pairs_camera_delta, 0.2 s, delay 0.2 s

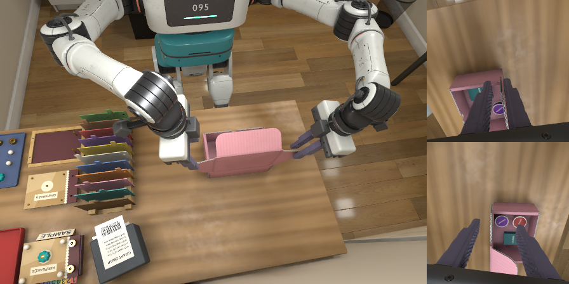R -50 26 604, 17 36 92, -4 -93 37, 61. L 239 25 694, -28 39 87, 12 92 -37, 20. Base. Camera 791, 6 -40 -91

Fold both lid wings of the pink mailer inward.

R: position x=+4 y=+21 z=+51 rotation rx=-0.2 ry=-1.9 rz=-4.7 | L: rotation rx=+0.1 ry=+0.1 rz=-0.1 | base forward=+0 left=+0 turn_left=+0.0
